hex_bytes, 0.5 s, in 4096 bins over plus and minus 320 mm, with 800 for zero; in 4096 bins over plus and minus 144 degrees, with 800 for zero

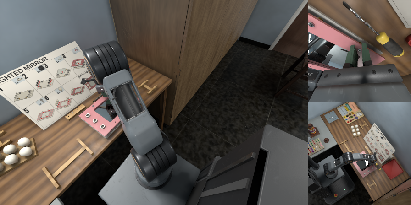R -285 623 542, 0 100 -1, -17 1 98, 15. Base. Head -55 53. Camera 1454, 0 80 60, 100 0 0

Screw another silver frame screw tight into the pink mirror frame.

8018007FC8027FF760FF5800800800800800
